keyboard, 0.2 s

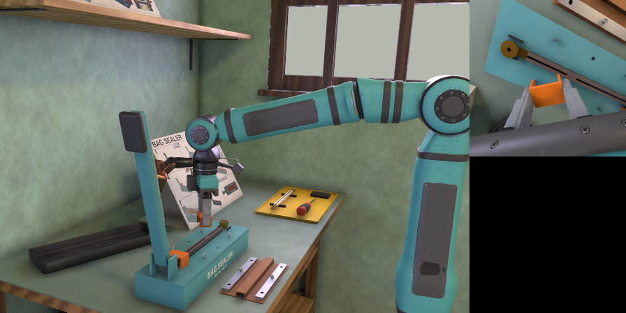R -66 394 1081, 0 100 1, 26 1 -97, 41. Camera 1305, 1 21 98, 100 -3 0

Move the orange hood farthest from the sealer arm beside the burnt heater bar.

> a18 f8 s20 e18 x10
